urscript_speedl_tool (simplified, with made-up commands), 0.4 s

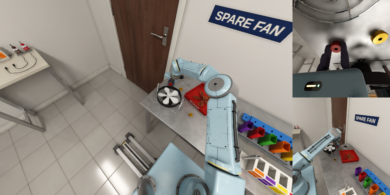R 210 644 561, -1 100 0, 78 1 -63, 25. Camera 660, 0 83 56, 100 0 0

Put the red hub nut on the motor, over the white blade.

speedl(in_tool([-0.011, 0.005, -0.066, 0.00, 0.00, -0.11]), a=5)
rq_move(255)
